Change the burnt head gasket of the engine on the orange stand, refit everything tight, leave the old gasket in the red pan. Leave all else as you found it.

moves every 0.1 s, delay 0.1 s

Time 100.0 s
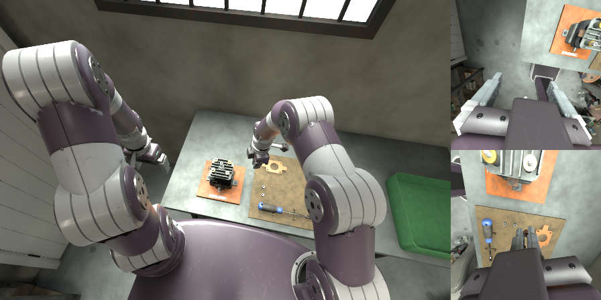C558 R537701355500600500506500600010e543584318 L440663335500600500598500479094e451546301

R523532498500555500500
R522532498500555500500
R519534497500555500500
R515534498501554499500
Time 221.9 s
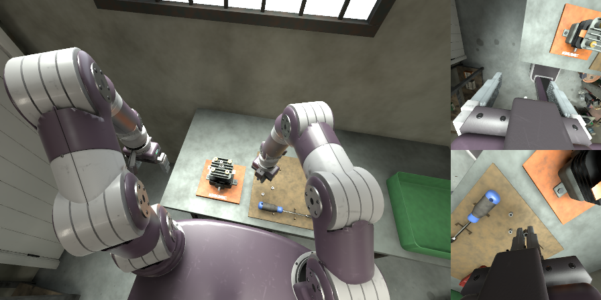C558 R537705346500600501419499559009e541582317 L440663336500600500598500479094e452547300

R462461501499477500500
R462461501499478501500
R461462501499478501500
R459465501499477501500
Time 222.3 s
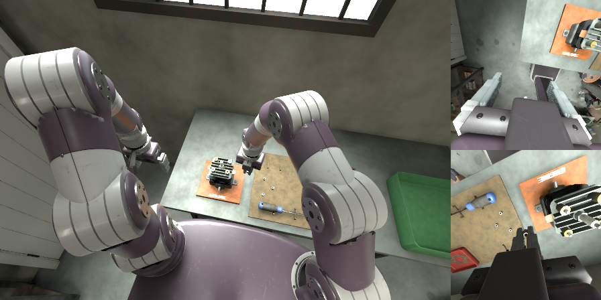C558 R520689347500600500404500530009e532571310 L440663336500600500598500479094e452547300

R455472502500476500500
R450482503500476500500
R450495502499477501500
R454508502500476501500
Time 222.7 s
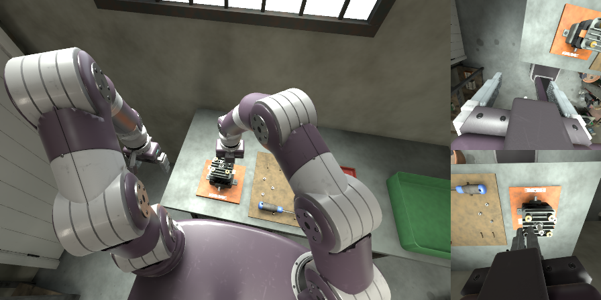C558 R500679348501600500400501495009e522571307 L440663336500600500598500479094e452547300

R468517501500480501500 L501499499
R485521500500487501500
R497517499501493501500
R501508498501497501500
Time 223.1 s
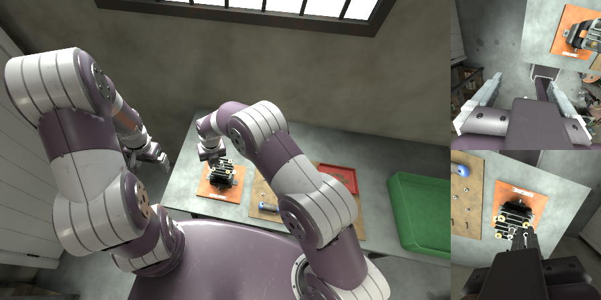C558 R490687349500600500405500470009e517579308 L440663336500600500598500479094e452547299

R501502498
hold
R500499499
R500499500
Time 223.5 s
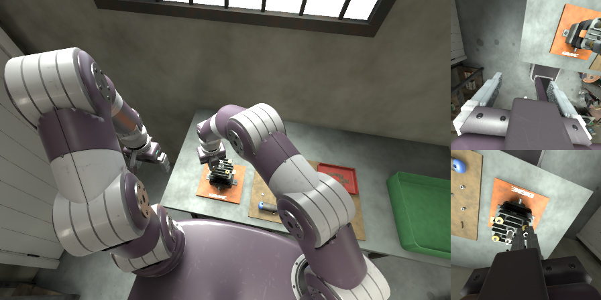C558 R489688349500600500405500469009e516579308 L440663336500600500598500479094e452547300

R500500500
R501502499
R501503499
R501504499
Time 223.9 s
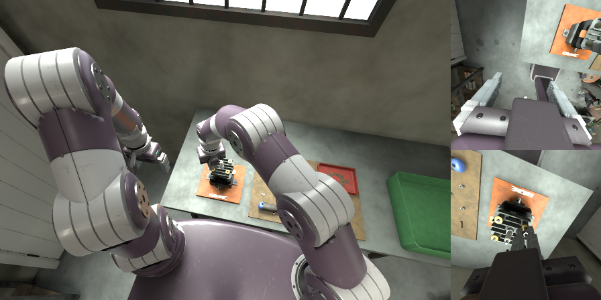C558 R489689349500600500405500469009e516580309 L440663336500600500598500479094e452547300

R500505499
R500505499
hold
hold
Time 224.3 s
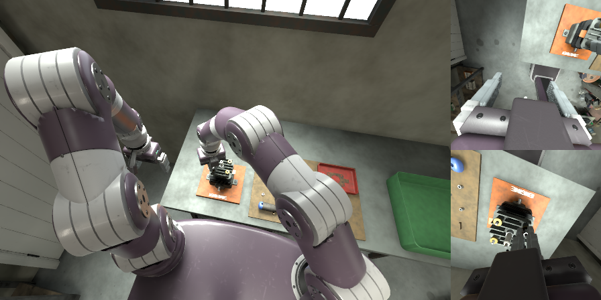C558 R489691349500600500405500469009e516582309 L440663336500600500598500479094e452547300

R500501499500525500500
R500501499500549500500
R500501499500559500500
R500501499500560500500
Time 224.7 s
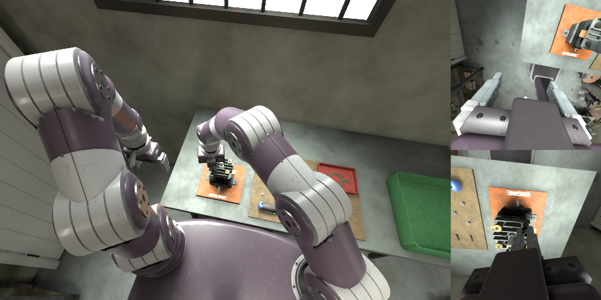C558 R489691349500600500401500515009e516582309 L440663336500600500598500479094e452547300

R500501499500560500500
R500501499500560500500
R499501499500560500500
R499500500500560500500
